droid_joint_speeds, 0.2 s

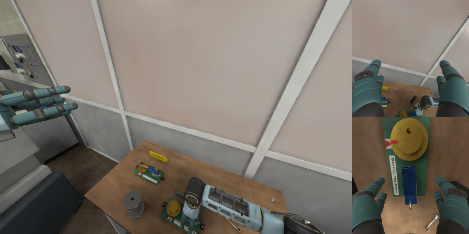R joints 34 30 -66 102 42 -90 92, 384 -90 56, 1 0 -100, 86 -51 1, 102, tips 19 -59 132, 19 60 132, -19 60 132, -19 -60 132. L joints 31 40 31 132 -90 82 -67, 428 258 620, 74 -67 -7, -59 -70 41, 112, tips 19 66 131, 19 -66 131, -19 -66 131, -19 66 131. Torso joints 750. Base. Camera 143 -4 737, 86 -5 -50, -6 -100 0

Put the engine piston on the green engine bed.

[0.13, -0.04, -0.08, 0.35, 0.00, -0.15, -0.25, 0.23, 0.000, 0.024, 0.001, 0.000, -0.018, 0.000, 0.000, -0.020, -0.001, 0.000, 0.019, 0.000, 0.00, 0.00, 0.00, 0.00, 0.00, 0.00, 0.00, 0.00, 0.000, 0.000, 0.000, 0.000, 0.000, 0.000, 0.000, 0.000, 0.000, 0.000, 0.000, 0.000, 0.000, 0.000, 0.000, 0.00]
